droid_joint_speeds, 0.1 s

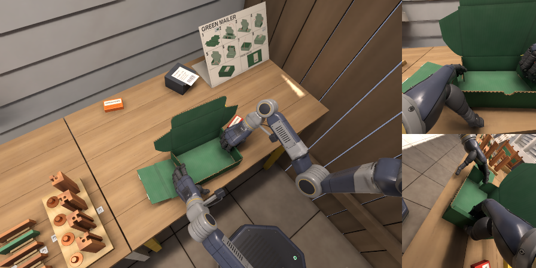R joints -12 33 21 74 26 -97 -76, 523 -102 43, 1 0 -100, 27 96 0, 3, tips 15 39 123, 20 57 123, 3 58 124, -13 60 120, -28 62 109. L joints 32 3 -30 94 36 -45 1, 528 104 41, 23 -58 -78, -97 -12 -21, 96, tips 15 23 117, 22 -116 118, 3 -118 118, -13 -118 115, -28 -114 95. Torso joints 621. Base. Camera 330 335 896, 33 -39 -86, -67 -74 7

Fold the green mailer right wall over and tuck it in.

[0.00, 0.00, 0.00, 0.00, 0.00, 0.00, 0.00, 1.00, 0.000, 0.000, 0.000, 0.000, 0.000, 0.000, 0.000, 0.000, 0.000, 0.000, 0.000, 0.000, 0.000, 0.000, 0.000, 0.00, 0.00, 0.00, 0.00, 0.00, 0.00, 0.00, 0.00, 0.000, 0.000, 0.000, 0.000, 0.000, 0.000, 0.011, 0.004, 0.007, 0.000, 0.000, 0.000, 0.000, 0.000, 0.000, 0.000, 0.000, 0.000, 0.00]
